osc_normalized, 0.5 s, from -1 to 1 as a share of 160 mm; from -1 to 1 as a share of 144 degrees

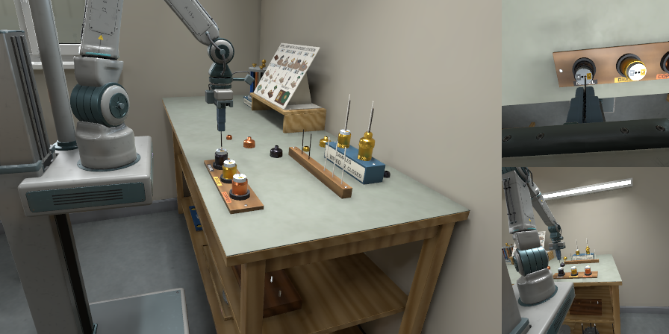R 387 47 148, 0 0 -100, 6 -100 0, 2. Base. Camera 215 -931 432, 25 89 -39, 97 -26 2

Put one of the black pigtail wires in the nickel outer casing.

[0.003, 0.005, -0.023, 0.000, 0.000, 0.000, 1.00, 0.000, 0.000, 0.000]
